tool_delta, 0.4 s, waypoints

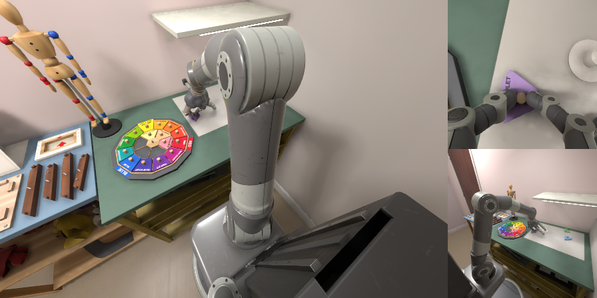R -157 516 651, -25 91 34, 77 -2 64, 11, tips 0 -20 175, 30 110 168, 0 15 178, -30 111 167. Base. Camera 556, 0 79 61, 100 0 0

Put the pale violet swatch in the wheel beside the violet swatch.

R505499490500500499489t500502499i500500501m500496499r500499501
